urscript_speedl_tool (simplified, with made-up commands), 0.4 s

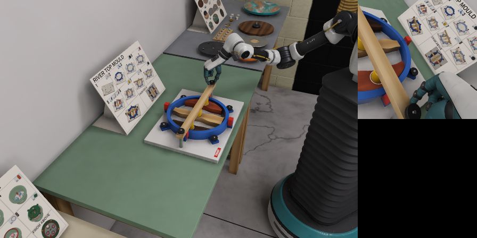R 158 854 1403, 0 100 0, -99 0 -13, 11, tips 6 27 124, 23 62 126, 6 45 70, -10 41 62, -22 40 56. Base. Camera 970, 0 61 79, 100 1 0

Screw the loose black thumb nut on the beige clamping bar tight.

speedl(in_tool([0.000, 0.000, 0.000, 0.00, 0.00, 0.00]), a=5)
rq_move(255)
set_thumb([0.005, -0.017, 0.001])
set_index([-0.009, 0.021, 0.004])
set_middle([0.000, 0.000, 0.000])
set_ring([0.000, 0.000, 0.000])
set_little([0.000, 0.000, 0.000])
set_base([0.000, 0.000, 0.000])
